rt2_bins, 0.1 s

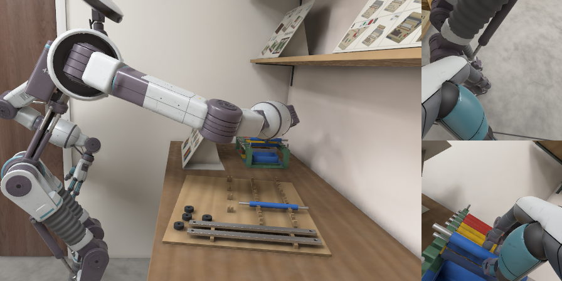R 887 -105 956, 17 46 -87, 30 82 49, 11, tips 21 42 153, 34 74 155, 9 74 155. L -3 355 619, -53 33 -78, -1 92 39, 119, tips 21 14 152, 30 -130 154, 6 -130 154. Base. Camera -14 -1360 1280, 42 88 -23, 91 -42 6

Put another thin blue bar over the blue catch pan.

0 128 128 128 128 128 128 255 128 128 128 128 128 128 128 128 128 128 128 128 128 128 128 0 128 128 128 128 128 128 128 128 128 128 128 128
